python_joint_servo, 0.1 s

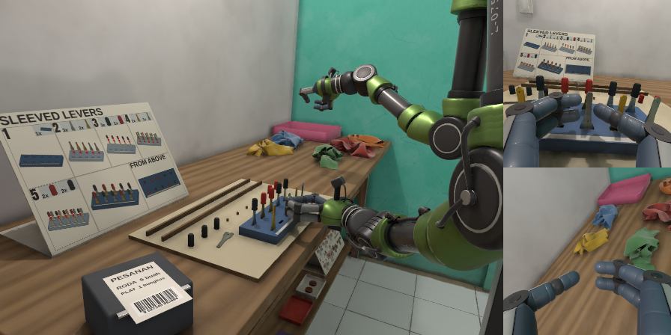R joints 36 -12 128 45 -48 85, 510 -475 262, 65 -57 -50, -75 -58 -32, 19, tips 0 -18 130, 12 18 130, -12 17 131. L joints -60 -25 88 39 32 55, 386 3 68, 100 -1 1, -1 -100 -1, 15, tips 0 17 130, 12 -15 131, -12 -15 131. Torso joints 647. Base. Camera 109 739 364, 44 -86 -27, -88 -47 4
right.servo_j([0.629, -0.204, 2.233, 0.785, -0.842, 1.485])
right.gripper.move(0.019)
right.move_thumb(0.000, -0.018, 0.130)
right.move_index(0.012, 0.018, 0.130)
right.move_middle(-0.012, 0.017, 0.131)
left.servo_j([-1.049, -0.433, 1.544, 0.678, 0.565, 0.963])
left.gripper.move(0.015)
left.move_thumb(0.000, 0.017, 0.130)
left.move_index(0.012, -0.015, 0.131)
left.move_middle(-0.012, -0.015, 0.131)
torso.move(0.647)
base.move(0.000, 0.000, 0.000)

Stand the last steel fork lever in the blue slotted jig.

right.gripper.move(0.018)
left.gripper.move(0.019)
left.move_thumb(0.000, 0.019, 0.130)
left.move_index(0.012, -0.018, 0.131)
left.move_middle(-0.012, -0.018, 0.131)
